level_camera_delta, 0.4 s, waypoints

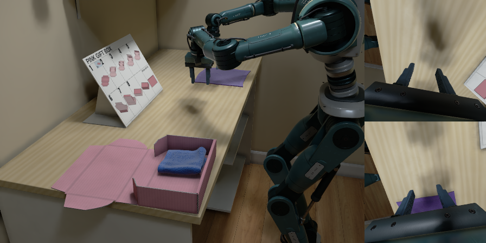R 123 528 1668, -6 98 -17, -95 -1 31, 55. L 66 532 1479, 6 99 16, -95 1 31, 54. Base. Camera 1441, -1 44 90, 100 2 0

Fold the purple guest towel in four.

R500500500500500500500 L500500500 B493434500
